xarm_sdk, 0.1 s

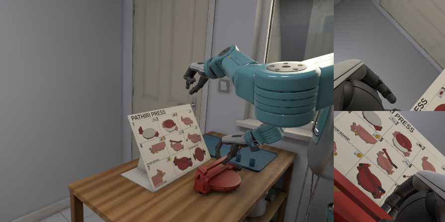R 429 77 97, 32 0 -95, 94 -11 32, 10, tips 15 34 124, 21 59 125, 4 60 126. L 532 191 381, 53 -22 -82, -76 32 -57, 5, tips 15 -33 124, 16 -62 126, 6 -44 74. Base. Camera 125 905 466, 57 -80 -21, -81 -59 4
right.set_servo_cartesian([429.1, 77.4, 96.8, 161.3, -2.2, 83.9])
right.set_gripper_position(90)
right.move_thumb(14.7, 34.4, 124.2)
right.move_index(20.8, 59.5, 125.1)
right.move_middle(3.6, 59.5, 125.6)
left.set_servo_cartesian([532.3, 191.2, 380.5, -145.0, 0.2, -112.6])
left.set_gripper_position(41)
left.move_thumb(14.8, -33.2, 124.3)
left.move_index(15.9, -62.2, 125.9)
left.move_middle(6.4, -43.5, 74.0)
base.move(0.0, 0.0, 0.0)

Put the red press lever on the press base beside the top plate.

right.set_servo_cartesian([429.3, 76.7, 96.1, 161.5, -2.5, 83.9])
right.set_gripper_position(0)
right.move_thumb(16.3, 58.3, 114.4)
right.move_index(20.1, 44.7, 119.2)
right.move_middle(4.3, 49.9, 121.5)
left.set_servo_cartesian([532.4, 190.8, 380.5, -144.9, 0.0, -112.5])
left.set_gripper_position(43)
left.move_thumb(14.6, -32.5, 124.3)
left.move_index(15.8, -62.1, 125.9)
left.move_middle(6.4, -43.6, 73.8)
base.move(-0.1, -0.2, 0.0)
